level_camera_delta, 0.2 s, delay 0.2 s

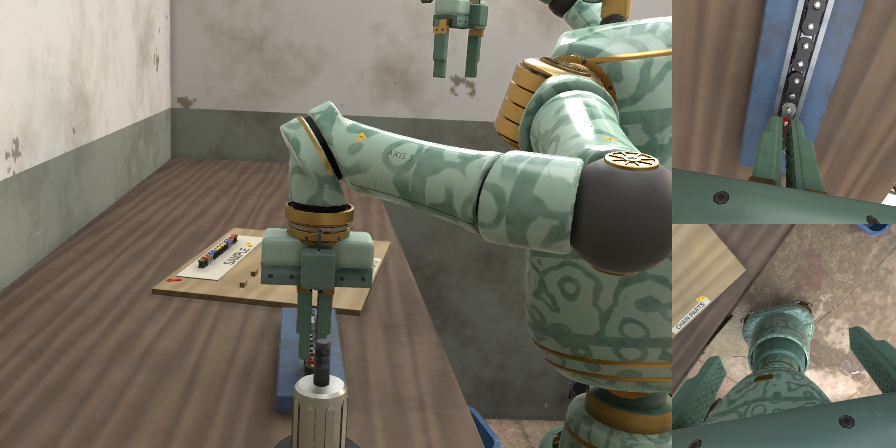R 214 34 1345, 0 100 0, 59 0 81, 110. L -11 307 729, -1 100 0, 100 1 6, 6. Camera 1205, 1 23 97, 100 -5 0

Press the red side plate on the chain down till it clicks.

R498500499500500500500 L500492506500497499509
